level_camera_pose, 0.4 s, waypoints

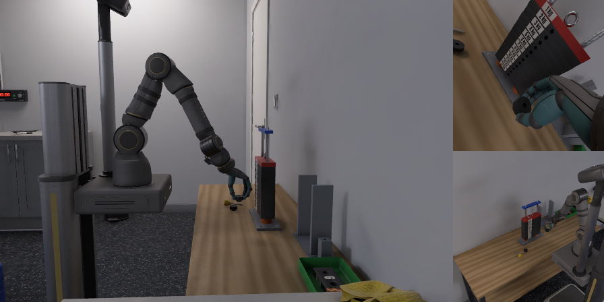R 45 315 1206, 0 100 0, 94 0 35, 24, tips 11 21 104, 21 58 105, 5 57 105. Base. Camera 438, 0 13 99, 100 0 0
R511579551500600500594500535024t500500500i500500500m500500500 B500500500

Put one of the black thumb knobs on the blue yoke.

R513552554500600500594500534009t504520494i498488497m500493498
